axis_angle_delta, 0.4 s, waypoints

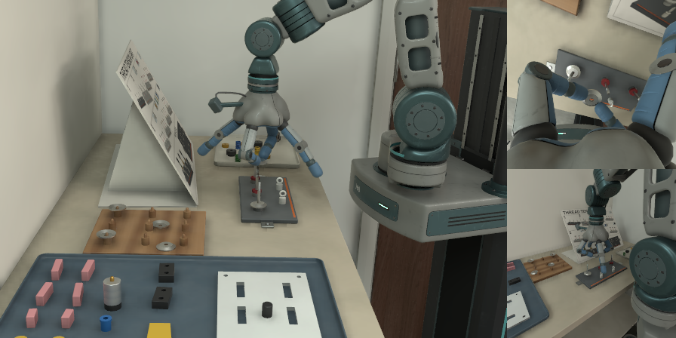R 410 -10 82, 0 1 -100, -68 -73 -1, 22, tips 0 -20 128, 127 0 135, 0 21 128, -121 0 140. Base. Camera 872 1170 504, -34 -89 -32, -94 34 4

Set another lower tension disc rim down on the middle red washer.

position: -0.8 -3.4 -1.7; rotation: -0.80 0.42 0.44 0.4; gripper: 0.7; thumb: 0.0 0.5 -0.4; index: 0.1 0.0 -0.1; middle: 0.0 -0.7 -0.6; ring: 0.0 0.0 0.0
base: 0.0 0.0 0.0
